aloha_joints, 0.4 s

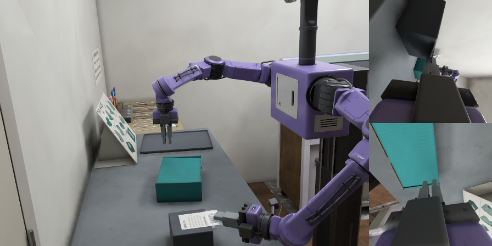R joints 103 10 73 61 -41 -100 -1, 600 -38 169, 0 0 -100, 98 -18 0, 12. L joints 95 87 40 92 57 -59 -39, 504 410 77, 77 -64 -8, 10 0 99, 1. Torso joints 785. Base. Camera 703 1281 624, -13 -95 -28, -99 15 -6
[1.657, 1.520, 0.702, 1.603, 0.994, -1.023, -0.681, 0.01, 1.794, 0.172, 1.271, 1.060, -0.712, -1.749, -0.017, 0.13, 0.785, 0.000, 0.000, 0.000]

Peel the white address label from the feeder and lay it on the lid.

[1.684, 1.549, 0.712, 1.620, 0.916, -0.983, -0.616, 0.00, 1.794, 0.170, 1.272, 1.057, -0.711, -1.750, -0.018, 0.13, 0.784, 0.000, 0.000, 0.000]
